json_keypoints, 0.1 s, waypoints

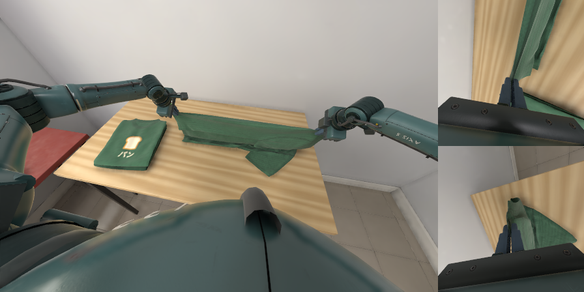R 614 -297 200, 51 1 -86, -86 -1 -51, 5. L 615 333 198, 51 2 -86, -86 -1 -51, 4. Base. Head 12 50. Camera 105 16 623, 63 13 -77, 21 -98 0
{"right": {"points": [552.9, -298.3, 303.6, 624.7, -296.9, 206.7, 603.6, -297.1, 194.2]}, "left": {"points": [553.9, 330.5, 301.6, 604.8, 332.8, 192.3, 625.3, 333.1, 204.5]}, "base": [0.0, 0.0, 0.000], "head": [0.210, 0.872]}

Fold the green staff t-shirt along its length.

{"right": {"points": [516.5, -298.0, 266.1, 593.9, -296.7, 173.6, 572.5, -296.9, 159.2]}, "left": {"points": [519.3, 331.0, 264.7, 576.8, 333.0, 158.9, 593.5, 333.3, 169.8]}, "base": [-0.3, 0.1, 0.000], "head": [0.208, 0.869]}
